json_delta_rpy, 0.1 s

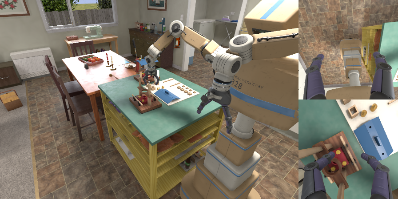R 246 -676 166, -12 -21 -97, -85 52 0, 69, tips 0 -44 146, 0 42 146. L 408 42 344, 0 0 -100, 0 -100 0, 126, tips 0 75 146, 0 -74 147. Base. Camera 892 342 768, -44 -72 -53, -85 53 -2

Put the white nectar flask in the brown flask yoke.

{"right": {"position": {"x": -16.0, "y": -14.5, "z": -0.6}, "rotation": {"roll": -1.1, "pitch": 0.5, "yaw": 2.5}, "grip": 0.48, "index": {"index_x": 0.0, "index_y": -1.2, "index_z": -0.1}}}
